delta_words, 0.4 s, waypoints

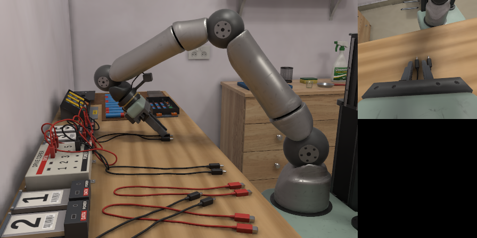R -49 313 1068, 70 71 3, 4 0 -100, 24. Camera 335, 0 25 97, 100 0 0

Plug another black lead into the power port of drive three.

R right 2 down 5 tipaway 0
